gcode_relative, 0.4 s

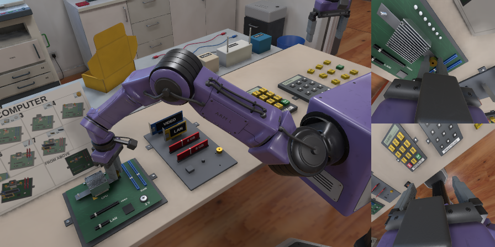R 421 -230 319, 0 0 -100, -39 -92 0, 94. L 470 581 44, 0 0 -100, 69 -73 0, 21. Base. Camera -205 612 718, 72 -32 -62, -46 -88 -8

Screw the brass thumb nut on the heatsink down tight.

T2 G91 G1 X-0.1 Y0.1 Z0.3 A0.2 B-0.3 C-44.8 S14.7
